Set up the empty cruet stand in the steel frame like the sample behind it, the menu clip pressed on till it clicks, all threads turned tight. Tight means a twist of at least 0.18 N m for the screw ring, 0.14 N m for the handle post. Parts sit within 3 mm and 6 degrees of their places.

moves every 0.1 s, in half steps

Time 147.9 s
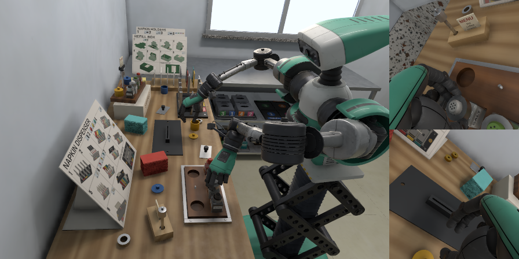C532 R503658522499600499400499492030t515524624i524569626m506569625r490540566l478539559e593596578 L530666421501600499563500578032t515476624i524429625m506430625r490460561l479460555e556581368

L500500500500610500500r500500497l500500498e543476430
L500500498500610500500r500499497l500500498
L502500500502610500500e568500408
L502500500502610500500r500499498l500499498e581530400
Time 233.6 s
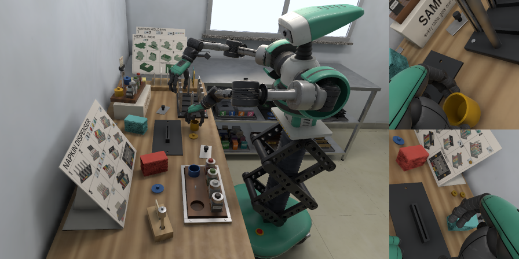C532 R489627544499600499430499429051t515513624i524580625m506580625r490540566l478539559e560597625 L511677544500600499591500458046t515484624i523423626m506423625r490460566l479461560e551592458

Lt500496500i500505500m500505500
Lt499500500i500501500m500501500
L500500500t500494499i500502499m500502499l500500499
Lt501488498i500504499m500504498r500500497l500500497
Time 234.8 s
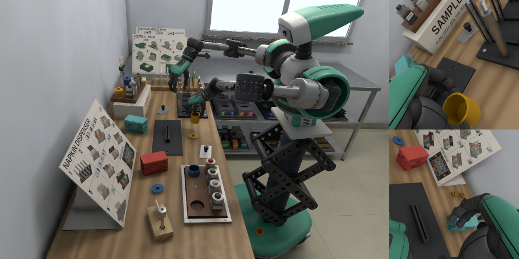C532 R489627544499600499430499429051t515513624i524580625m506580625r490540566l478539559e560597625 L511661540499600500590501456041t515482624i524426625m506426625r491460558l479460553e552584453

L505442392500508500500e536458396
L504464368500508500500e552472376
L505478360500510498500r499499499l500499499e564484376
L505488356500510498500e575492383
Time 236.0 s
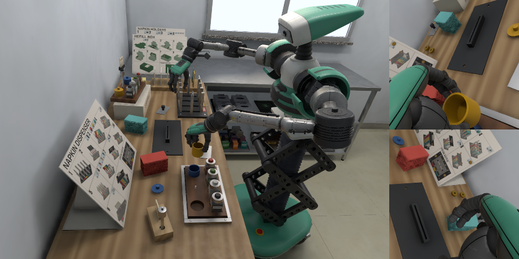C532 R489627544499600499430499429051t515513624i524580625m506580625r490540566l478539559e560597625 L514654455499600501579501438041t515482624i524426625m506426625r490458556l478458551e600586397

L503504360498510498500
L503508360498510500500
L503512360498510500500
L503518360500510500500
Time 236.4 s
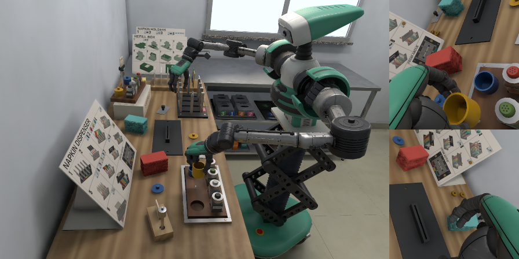C532 R489627544499600499430499429051t515513624i524580625m506580625r490540566l478539559e560597625 L515655430500600501575501434041t515482624i524426625m506426625r490458556l478458551e611591393

L502524368500508500500
L502544399498506500500
L503560435e482502502
L502558469498504500500
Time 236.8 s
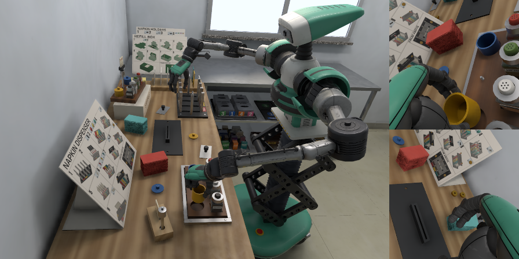C532 R489627543499600499430499429051t515513624i524580625m506580625r490540566l478539559e560597625 L516666408500600501572501430041t515482624i524426625m506426625r490458556l478458551e610593394

L500542488
L500524500
L500508500
hold
hold
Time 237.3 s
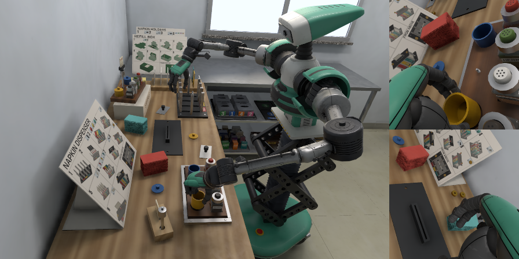C532 R489627544499600499430499429051t515513624i524580625m506580625r490540566l478539559e560597625 L516670407500600501571501430041t515482624i524426625m506426625r490458556l478458551e608593394

hold
L498500500498500500500
L498502500
L498506500
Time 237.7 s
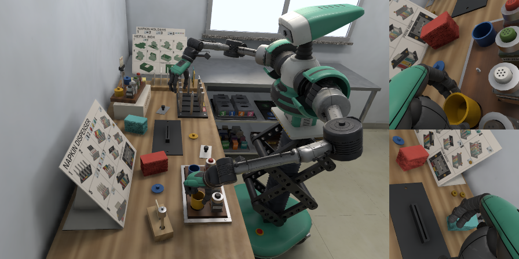C532 R489627544499600499430499429051t515513624i524580625m506580625r490540566l478539559e560597625 L515670407500600500571500430041t515482624i524426625m506426625r490458556l478458551e608593394

L500510500
L500512500
L500512500
L500510500
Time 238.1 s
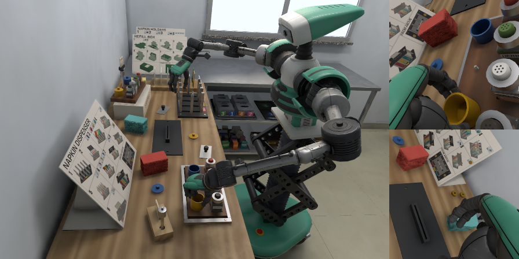C532 R489627544499600499430499429051t515513624i524580625m506580625r490540566l478539559e560597625 L515673407500600500571500430041t515482624i524426625m506426625r490458556l478458551e607594394

L500510500
L502512500
L502512500
L500508500
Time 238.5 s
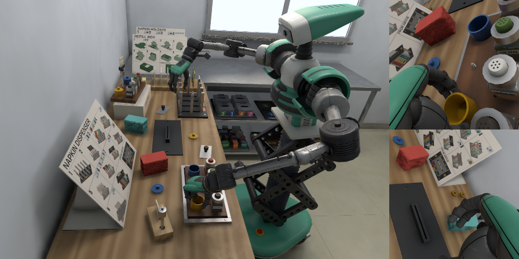C532 R489627544499600499430499429051t515513624i524580625m506580625r490540566l478539559e560597625 L515675407500600500571500429041t515482624i524426625m506426625r490458556l478458551e606594394

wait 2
Lt501486498m500506499
Lt500493499i500503499m500503499
L500502500500502500500t500501500i500499500m500500499
Lm500499500
Lt500501500i500498500m500498500
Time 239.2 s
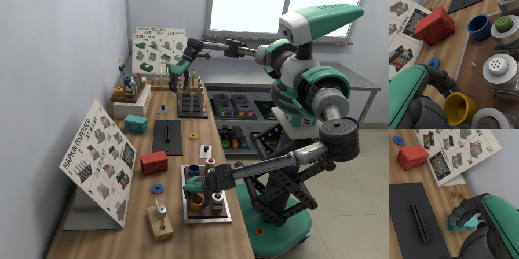C532 R489627544499600499430499429051t515513624i524580625m506580625r490540566l478539559e560597625 L515676407500600500570500429044t516484624i524424625m506425625r490458556l478458551e606594395

Lt500502500i500498500m500498500
Lt500503500i500497500m500497500
Lt500503500i500497500m500497500
L500496500m500497500r500500503l500501501
L500480500r500501504l501502505
L500458502500498500500t499500500r500500505
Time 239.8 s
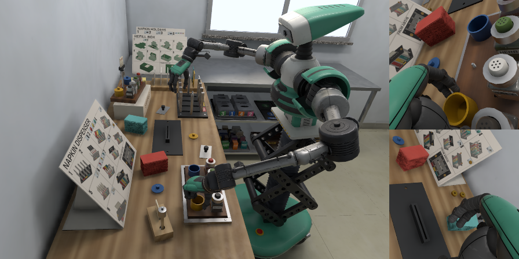C532 R489627544499600499430499429051t515513624i524580625m506580625r490540566l478539559e560597625 L515675407500600500570500429051t515487624i524420625m506421625r490458558l478459552e606594394

L501426504500496500500r500500504l500501503
L502406512500494500500t500499500r500500503l500500502
L499410536500492500500l500500502
L499436569500490498500t500497500i500503500m500502500r500502504l500500503
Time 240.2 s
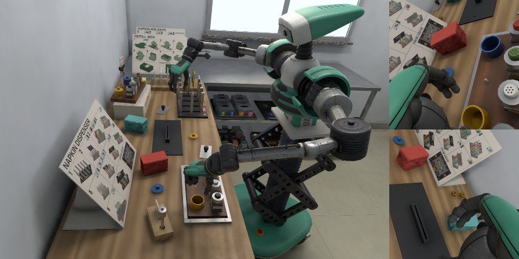C532 R489627544499600499430499429051t515513624i524580625m506580625r490540566l478539559e560597625 L515658410499600500573500432051t515487624i524420625m506420625r490458563l478461557e612592393

L496466602500488498500t500492500i500508500m500508500
L494490622500486500500t500488500i500511500m500511500r500501502e488488502
L494504634502484500500t500497500i500501500m500501500l501500500e472486504
L497510638502484500500t501492498i499503499m500502499r500499498l501500499e461482507
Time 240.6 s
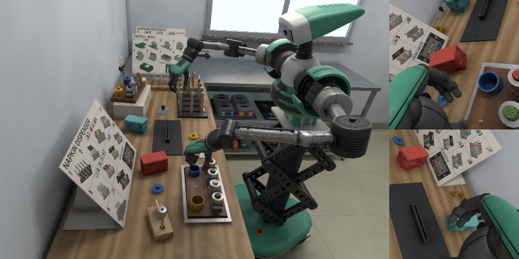C532 R489627544499600499430499429051t515513624i524580625m506580625r490540566l478539559e560596625 L514654430500600499579500438034t515478624i524429625m506429625r490460566l478461559e610589394

L496518636502482500500t500498500i500503500m500504500r500499500l501500500e445484514
L494516634502482500500t500499500i500502500m500502500r499500500e432478521
L496520632502482500500t500495500i500503500m500503500r500500499l500500499e421480529
L498522632500480500500t500501500i500499500m500499500r500501500l500500501e412484538
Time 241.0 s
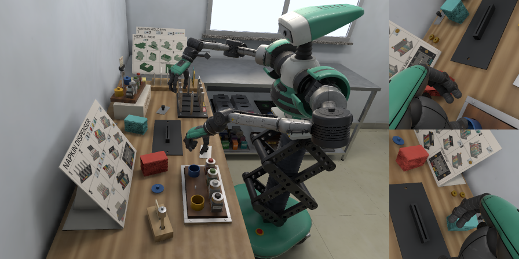C532 R489627544499600499430499429051t515513624i524580625m506580625r490540566l478539559e560597625 L513658461500600499586499450029t515474624i524431625m506430625r490460565l479461559e596585398

L496524632500480500500t500497500i500502500m500502500l500501500e404492549
L494522634500480500500t500501500i500501500r500500501l500500501e399498562
L496526632502482500500t500497500m500501500e399508574
L494524632502482502500t500492498i500504499m500503499r500499498l500499498e403514586
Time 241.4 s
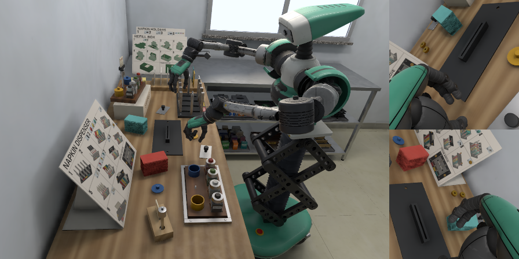C532 R489627544499600499430499429051t515513624i524580625m506580625r490540566l478539559e560596625 L512663488501600499592499461026t515473624i524432625m506432625r490460566l479461560e576585411

L496528630500484502500t500501500i500500501m500500501r500499500l501500500e408524597
L494524630500486502500i500499501m500500501r500500501l500500501e419524604
L498530619502488500500e433528604
L498530601502490500500
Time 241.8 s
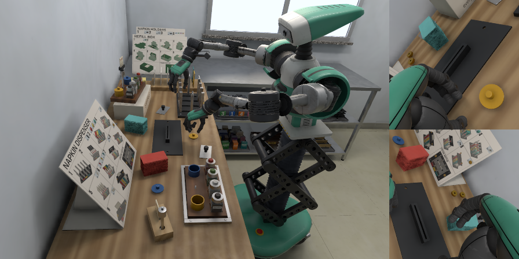C532 R489627544499600499430499429051t515513624i524580625m506580625r490540566l478539559e560597625 L511669515501600499596499471026t515473624i524432626m506432626r490460566l478461560e559590432

L499530565
L498528533500496502500
L499518508
hold
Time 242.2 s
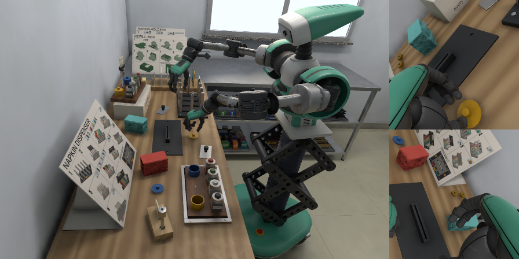C532 R489627544499600499430499429051t515513624i524580625m506580625r490540566l478539559e560597625 L510674524500600499597500474026t515473624i524432626m506432626r490460566l478461560e555594441

hold
hold
L502512500
L502526500t500499501i500504500m500503500
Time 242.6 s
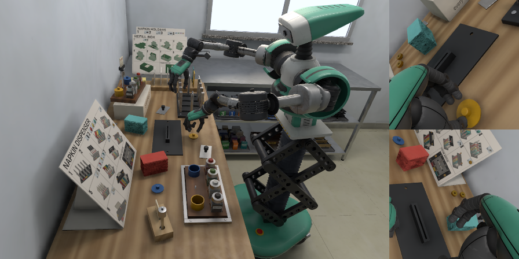C532 R489627544499600499430499429051t515513624i524580625m506580625r490540566l478539559e560597625 L510676524500600499597500474026t515474624i524433626m506432626r490460566l478461560e555595441

L500534500t500496501i500507500m500505500
L500530500m500506500
L500518500t500494500i500507500m500506500
Lt500494500i500507500m500506500
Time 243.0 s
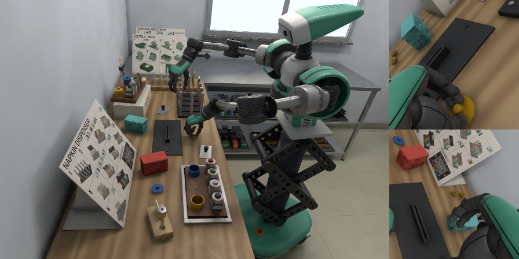C532 R489627544499600499430499429051t515513624i524580625m506580625r490540566l478539559e560597625 L510681524500600500597500474013t515468625i524441626m506440626r490460566l478461560e555599442

Lt500494500i500507500m500506500
Lt500494499i500507499m500506499
Lt500498499i500503499m500501499
Lt500493497i499504498m500502498r500500499l501500499
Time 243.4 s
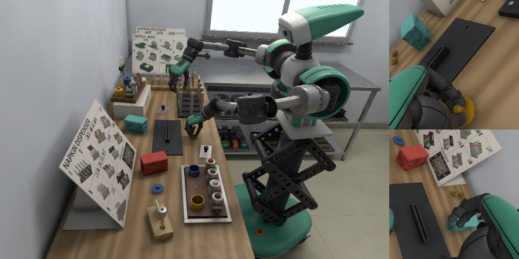C532 R489627544499600499430499429051t515513624i524580625m506580625r490540566l478539559e560597625 L510681524500600500597500474007t515466625i524445626m506443625r490460566l478461560e555599442

Lt501488496i498505498m500504498r500500497l501500497
Lt501485495i498507497m500506497
Lt502486496r500500497l501500497
Lm499507497r500500497
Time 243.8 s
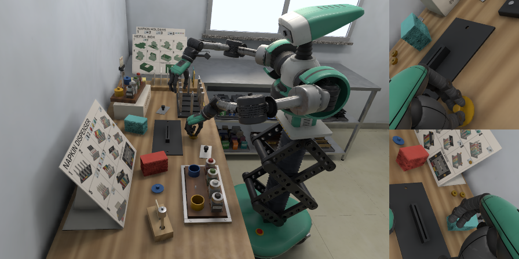C532 R489627544499600499430499429051t515513624i524580625m506580625r490540566l478539559e560597625 L510681524500600500597500474005t515464624i524446626m507443625r490460563l479460557e555599442

L500498500r500500497l500500498
L500484498500498500500r500500497l500500498e498484500
L501468490500494500500
L503460459500490500500r500499497l500499498
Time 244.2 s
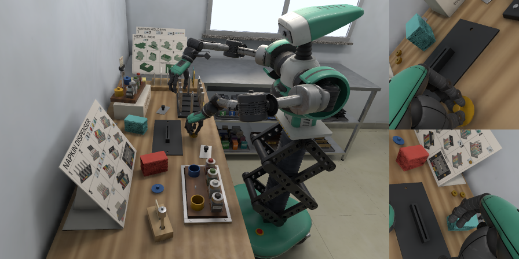C532 R489627544499600499430499429051t515513624i524580625m506580625r490540566l478539559e560597625 L510677522500600500597500477005t515464624i524446625m506443625r490460560l479460554e555596441

L504460423500486500500
L505464392500480498500e540470420
L506466378500474498500r499499498l500499498e549470417
L505468374500470500500e557476417
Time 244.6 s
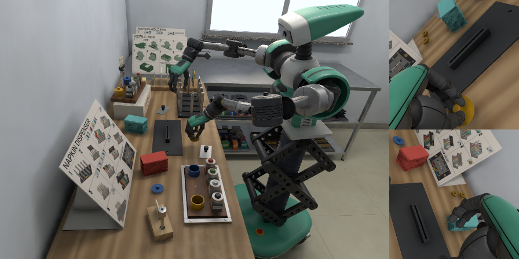C532 R489627543499600499430499429051t515513624i524580625m506580625r490540566l478539559e560597625 L511670500500600500600500492004t515464624i524446625m506444625r490459557l478459552e562591426

L505470374500468500500e566482418
L505472374498466498500r500498499e565486431
L505472372498466498500e570488436
L505474372498464500500e573492440
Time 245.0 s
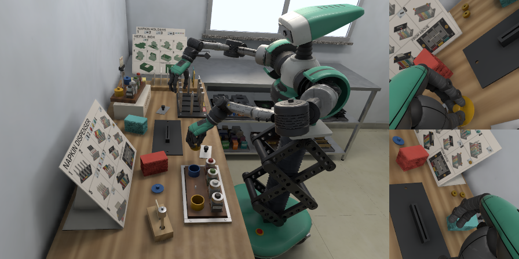C532 R489627544499600499430499429051t515513624i524580625m506580625r490540566l478539559e560597625 L512664474500600500599500516004t515464624i524446625m506444625r490457556l478459551e576588410

L505474374500464500500e575496445
L505474374500462498500e576500451
L505472374500464498500e575500459
L507476374498464498500e570504466
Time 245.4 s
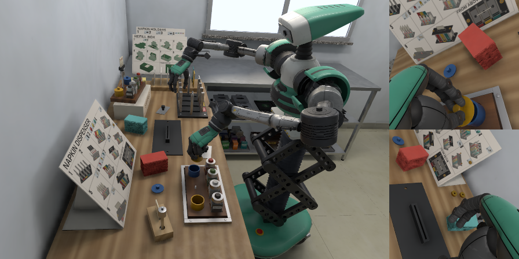C532 R489627544499600499430499429051t515513624i524580625m506580625r490540566l478539559e560597625 L514658449501600500591499541004t515464624i524446625m506443625r490457556l478459551e592587400

L505478374498466500500e565504473
L503480372498466500500
L505484372500470500500
L506492378500472500500
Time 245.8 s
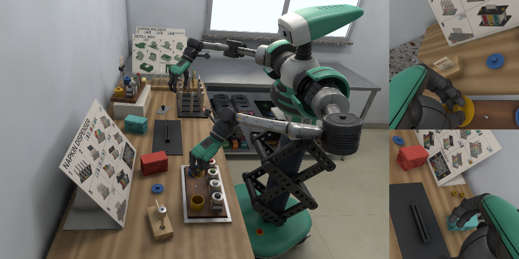C532 R489627544499600499430499429051t515513624i524580625m506580625r490540566l478539559e560597625 L515655422500600501580499561004t515464624i524446625m506443625r490457556l478459551e605589395

L507504388498476500500
L503528419498482500500
L501548451498486500500
L501552480
